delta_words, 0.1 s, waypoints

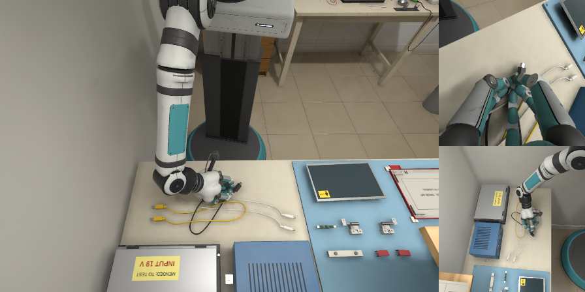R 29 702 302, 62 75 21, 11 18 -98, 10, tips 0 -13 146, 16 -5 147, 7 10 145, -6 13 146, -15 -5 147. Base. Camera 1525, 0 82 57, 100 0 0

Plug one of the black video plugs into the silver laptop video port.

R right 1 down 1 away 1 tipaway 0 close 10t500505497i488503494m496496497r503493496l508504495 B499501500
